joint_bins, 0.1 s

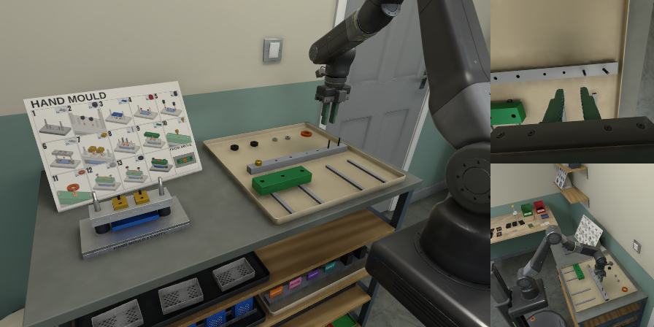R joints 8 47 73 0 60 -8, 616 -139 144, 0 1 -100, 1 -100 -1, 25. Torso joints 539. Base. Camera -113 575 499, 77 -42 -48, -46 -89 3

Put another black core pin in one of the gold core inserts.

131 133 127 128 124 125 59 128 128 128 128
